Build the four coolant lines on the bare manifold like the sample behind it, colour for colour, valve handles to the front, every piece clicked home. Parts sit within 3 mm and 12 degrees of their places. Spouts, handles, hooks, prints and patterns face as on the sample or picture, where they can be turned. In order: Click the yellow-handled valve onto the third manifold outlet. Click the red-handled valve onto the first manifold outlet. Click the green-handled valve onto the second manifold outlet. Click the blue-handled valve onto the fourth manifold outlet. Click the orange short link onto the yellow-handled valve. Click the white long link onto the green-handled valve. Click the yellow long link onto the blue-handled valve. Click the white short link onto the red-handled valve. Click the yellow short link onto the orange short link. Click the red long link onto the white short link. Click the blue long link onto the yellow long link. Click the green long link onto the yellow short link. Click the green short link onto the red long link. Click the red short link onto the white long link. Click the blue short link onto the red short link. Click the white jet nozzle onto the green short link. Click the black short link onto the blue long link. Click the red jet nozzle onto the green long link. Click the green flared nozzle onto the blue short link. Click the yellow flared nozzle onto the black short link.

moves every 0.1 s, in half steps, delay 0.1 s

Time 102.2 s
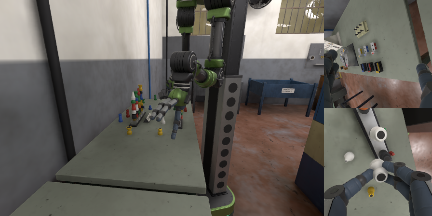C517 R522571522513599494591486460011t500486645i512515647m488514646e547518602 L502553376459570441540571557126t500575645i512426647m488426647e566523467

R521538486
hold
hold
Rt500521490m500480490
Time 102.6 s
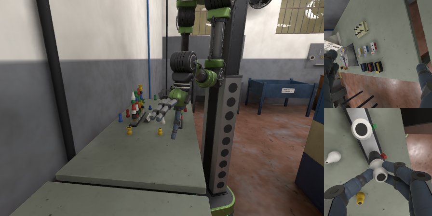C517 R527579518513599494592485464011t500486645i512515647m488514646e545519600 L503553376459570441540572557126t500575645i512426647m488426647e566523467

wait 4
R501500503
hold
hold
R499510502502500501500
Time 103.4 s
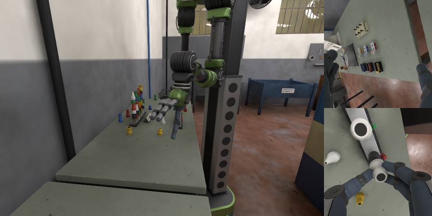C517 R527580518514599494592485464011t500486645i512515647m488514646e545519601 L503553376459570441540572557126t500575645i512426647m488426647e566523467

R499518502
R499528502
R502532501
R502534501
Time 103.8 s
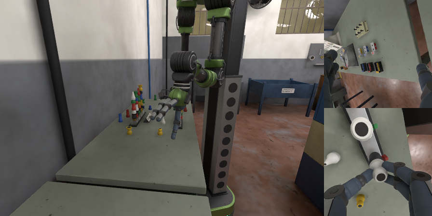C517 R527582518513599495592486464011t500486645i512515647m488514646e545519600 L503553376459570441540572557126t500575645i512426647m488426647e566523467

R502534501
R500532500
R499538502t500524488i500480492m500482493
R499538502
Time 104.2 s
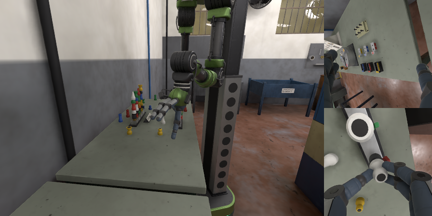C517 R527585518513599495592486464011t500486644i512515646m488514646e545519600 L503553376459570441540572557126t500575645i512426647m488426647e566522467

R499536502502500501500
R501524503t500520491i500479492m500483493
R503512504t500515494i500481493m500485494
R503502504t500511497i500484495m500487496
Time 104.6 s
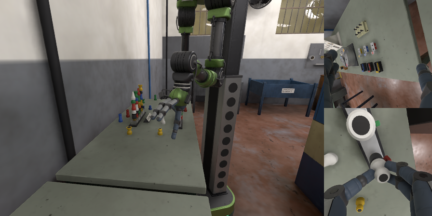C517 R526586518513599494592485464013t500488643i512519647m488517647e545519599 L503554376459570441540572557126t500575645i512426647m488426647e566522467

R503494504t500507498i500487496m500491497
R503494504t500503500i500491497m500494498
hold
hold
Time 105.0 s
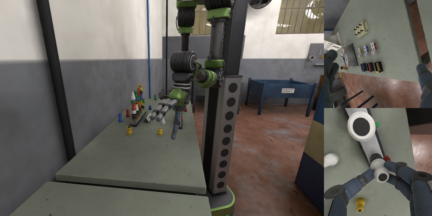C517 R526586518513599495592486464013t500487644i512518647m488517647e545519600 L503554376459570441540572557126t500575645i512426647m488426647e566523467

R502496501t500506498m500494498
Rt500507497i500492497
Rt500508497i500491497m500493498
R503498499t500504499i500496499m500497499
Rt500499500i500500499m500500499
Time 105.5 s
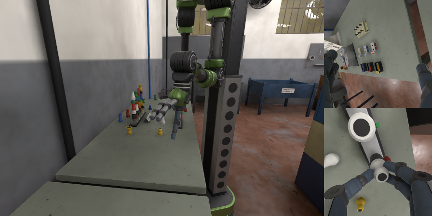C517 R526585518513599495592486464013t500487644i512517647m488516647e545519600 L502553376459570441540572557126t500575645i512426647m488426647e566523467

R503500499t500498500i500502500m500502500
Rt500497500i500503500m500503500
Rt500496500i500504500m500504500
Rt500490501i500508500m500508500
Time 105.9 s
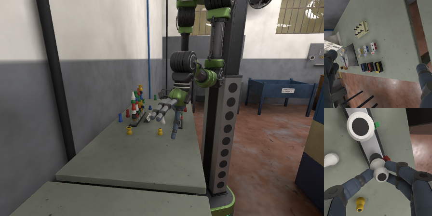C517 R527585518513599495592486464017t500485644i512520647m488518647e545519599 L503553376459570441540572557126t500575645i512426647m488426647e566523467

R500492500t500486501i500508499m500509500
R500474500t500489501
R497458496t500494500
R492448489i500501500
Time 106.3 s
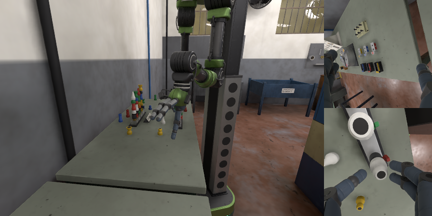C517 R526583517513599495592486464038t500472645i512528647m488527647e545519599 L503553376459570441540571557126t500575645i512426647m488426647e566523467

R478460473500502500500
R458486449500506500500
R436516427500508500500
R417540408500512500500
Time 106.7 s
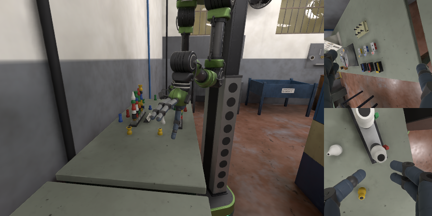C517 R522578512513599495592486463040t500471645i512528647m488528647e545520595 L503553376459570441540572557126t500575645i512426647m488426647e566523467

R404552399500512500500
R395556394500512500500
R397554402499510502500
R409552415499510502500
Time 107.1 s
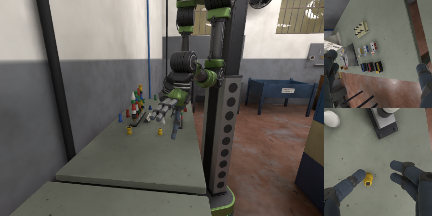C517 R507586495514599495589485457040t500471645i512528647m488528647e542523576 L503554376459570441540571557126t500575645i512426647m488426647e566523467

R434550437
R459548461
R481540484
hold
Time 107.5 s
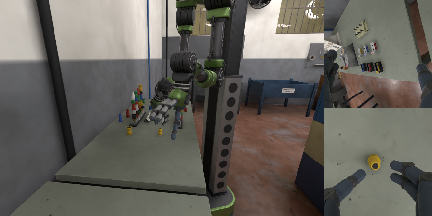C517 R496595485513599494587486454040t500471645i512528647m488528647e536521559 L502554375459570441540571557126t500575645i512426647m488426647e566523467

R500510500
hold
hold
hold
R502520505499502502500t500503500i500496500m500496500
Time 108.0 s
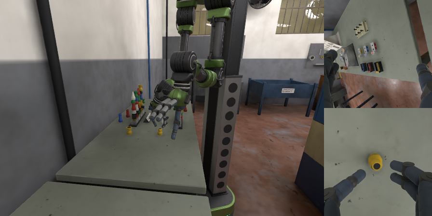C517 R495597484513599494588486454040t500471645i512528647m488528647e535521558 L503554376459570441540571557126t500575645i512426647m488426647e566523467

R501540507t500504500i500495500m500495500
R503550508t500504500i500495500m500495500
R502546505t500504500i500495500m500495500
R501530503t500504500i500495500m500495500
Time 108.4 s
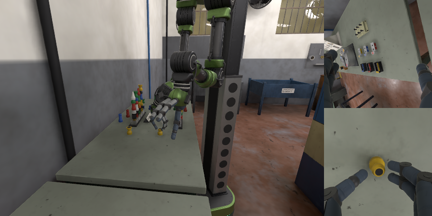C517 R495604485512599494587486453030t500475645i512523647m488523647e535521557 L503554376459570441540571557126t500575645i512426647m488426647e566523467

Rt500504500i500495500m500495500
Rt500504500i500495500m500495500
Rt500504500i500495500m500495500
Rt500504500i500495500m500495500
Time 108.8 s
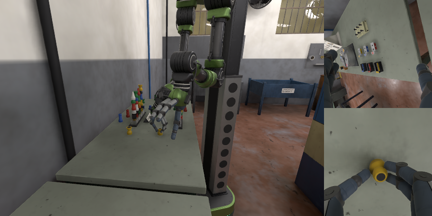C517 R495606485512599493587486453021t500479645i512518647m488518647e535520556 L503554376459570441540571557126t500575645i512426647m488426647e566523467

Rt500504501i500495500m500495500
Rt500504501i500495500m500495500
Rt500504499i500496499m500496499
Rt500513493i500490495m500490495
Rt500522489i500483492m500483492
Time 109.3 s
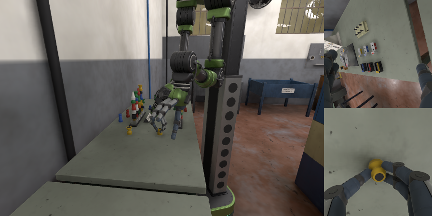C517 R495606485512599493587486453015t500482646i512514647m488514647e535520556 L503554376459570441540571557126t500575645i512426647m488426647e566523467

Rt500524487i500481491m500482491
Rt500523489m500481492
Rt500522489
Ri500480491
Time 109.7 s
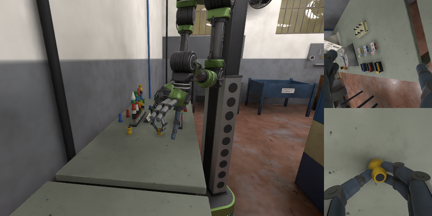C517 R495606485512599493587486453011t500484644i512513646m488513646e535520556 L503554376459570441540571557126t500575645i512426647m488426647e566523467

R503490504
R503474504
R506450519500502500500
R515426541498504499500
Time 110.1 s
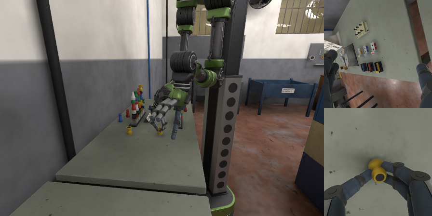C517 R495605485512599493587486453011t500484644i512513646m488512646e535521557 L503554376459570441540571557126t500575645i512426647m488426647e566523467

R527412575498506499500
R537408602498510499500
R545410622500512500500
R549416633500512500500
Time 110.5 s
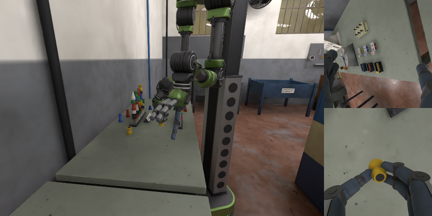C517 R498592494512599492586486450011t500484644i512513646m488512646e540522569 L503554376459570441540571557126t500575645i512426647m488426647e566523467

R550424638500512500500
R552432644500514500500
R557438644500516500500
R563444645500516500500
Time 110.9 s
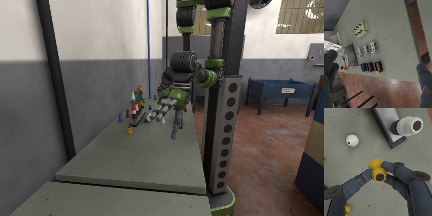C517 R506579516511599490582486445011t500484644i512513646m488512646e549521590 L503554376459570441540572557126t500575645i512426647m488426647e566523467

R575452639500516500500
R586458634501516498500
R594472615501514498500
R594490593498514499500
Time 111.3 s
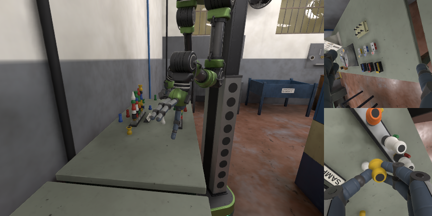C517 R517571539510599489576485437011t500484644i512513646m488512646e558513614 L503553376459570441540572557126t500575645i512426647m488426647e566523467

R576510566
R549526541500506500500
R526528520
R512520508501502498500
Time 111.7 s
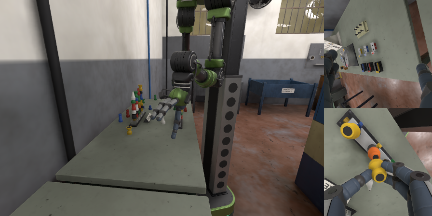C517 R530571552509599488572485433011t500484644i512513646m488512646e549503632 L503553376459570441540572557126t500575645i512426647m488426647e566523467

hold
hold
hold
hold
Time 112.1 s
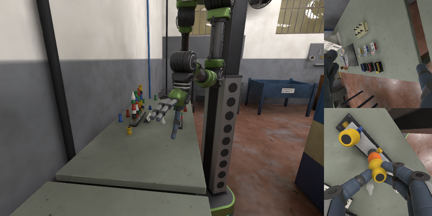C517 R531573553510599488572485432011t500484644i512513646m488512646e549503632 L503553376459570441540572557126t500575645i512426647m488426647e566523467

R501508498
R499516497
R501526498
R501532498
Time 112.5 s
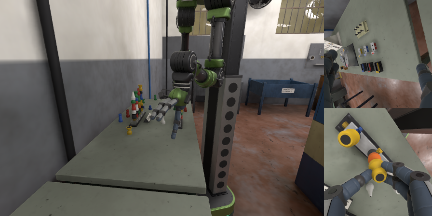C517 R531574553510599488572485432011t500484644i512513646m488512646e549503632 L503553376459570441540572557126t500575645i512426647m488426647e566523467

R503534499
R502534501
R500532500t500521490m500481491
R499538502
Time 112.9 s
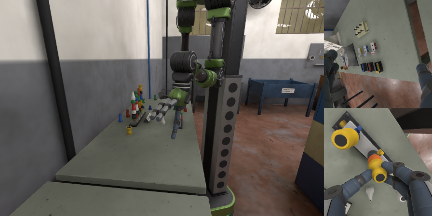C517 R531579552510599488572485432011t500485644i512514646m488512646e549504631 L503553376459570441540572557126t500575645i512426647m488426647e566522467

R501536503502500501500i500481492m500482492
R501532503t500517493i500483493m500484493
R501520503t500512497i500484495m500486495
R501510503t500507499i500487496m500488496
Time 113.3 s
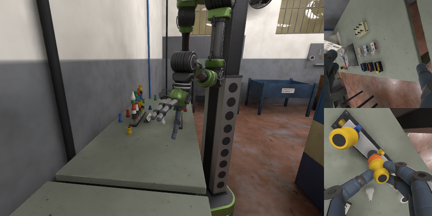C517 R531580552509599488572485432013t500486642i512517647m488515647e549504631 L503554376459570441540572557126t500575645i512426647m488426647e566522467

R503500504t500503500i500490497m500491497
R503494504t500500501i500492498m500493498
R502492501
Rt500502500m500495498
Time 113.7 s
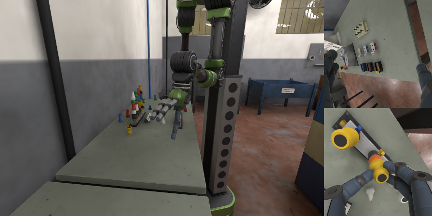C517 R531579553509599488572485432013t500486643i512516647m488515647e549504631 L503554376459570441540572557126t500575645i512426647m488426647e566523467

Rt500504499i500495498
Rt500505498
Rt500506498i500494498m500496498
hold
R502498501t500503499i500497499m500497499
R502500501t500499500i500500499m500499500
R502502501t500498500i500502500m500502500
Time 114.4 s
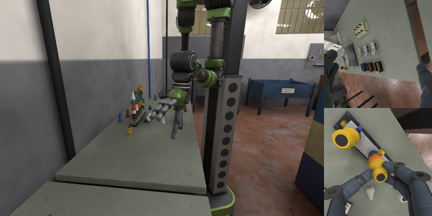C517 R531579553509599489572485432013t500484644i512515647m488514647e548504631 L503553376459570441540572557126t500575645i512426647m488426647e566523467

Rt500497500i500503500m500503500
Rt500496501i500504500m500504500
Rt500490501i500509500m500511500
R502492501t500484501i500512499m500514499
R502476501t500489501
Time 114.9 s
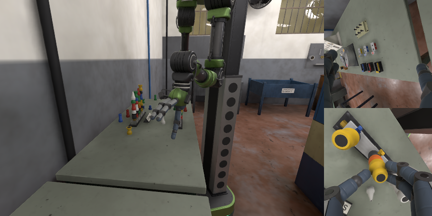C517 R531579553509599489572485432027t500477645i512522647m488521647e549504631 L503553376459570441540572557126t500575645i512426647m488426647e566523467

R493454501t500495501i500506500
R479436502
R457428505501502498500
R433430508501504498500
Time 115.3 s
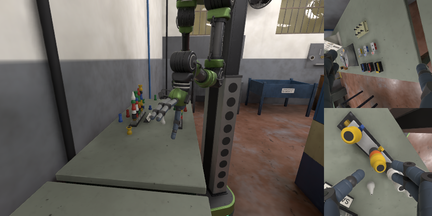C517 R529572553510599488572485432044t500469646i512530647m488530646e551503631 L502553376459570441540572557126t500575645i512426647m488426647e566523467

R413434512
R394438513503506499500
R379438517503506499500
R367438519503508499500
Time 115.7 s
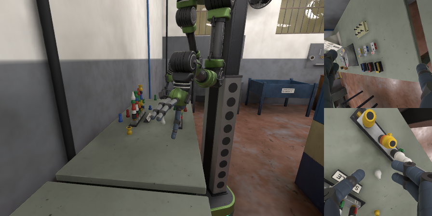C517 R515561554511599489570484430044t500469646i512530647m488530646e572506619 L503553376459570441540572557126t500575645i512426647m488426647e566523467

R358438519503508499500
R355440520503510499500
R353442519504512500500
R352446516504514500500
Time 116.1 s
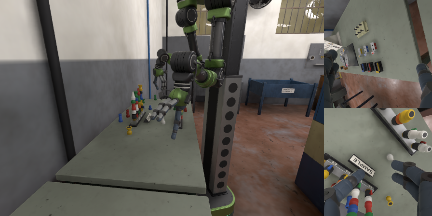C517 R492551557511599489566484427044t500469646i512530647m488530646e572516593 L503553376459570441540572557126t500575645i512426647m488426647e566523467

R353452515503514499500
R351460514503518499500
R350470513501520498500
R349488510502524496500
